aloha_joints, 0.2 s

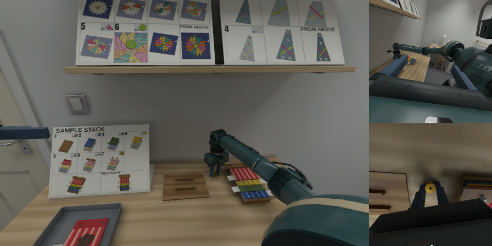R joints 41 52 -29 67 58 -96 10, 487 -495 15, -2 1 -100, -21 -98 -1, 25. L joints 57 23 -18 96 -52 88 -37, 397 61 414, -39 -92 -7, -92 39 3, 110. Torso joints 410. Base. Camera 106 -52 534, 76 -51 -39, -56 -83 0
[0.990, 0.396, -0.316, 1.681, -0.901, 1.533, -0.640, 1.00, 0.721, 0.914, -0.507, 1.166, 1.013, -1.679, 0.171, 0.23, 0.410, 0.000, 0.000, 0.000]

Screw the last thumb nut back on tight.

[0.990, 0.396, -0.316, 1.681, -0.901, 1.533, -0.640, 1.00, 0.721, 0.914, -0.507, 1.166, 1.013, -1.679, 0.171, 0.17, 0.410, 0.000, 0.000, 0.000]
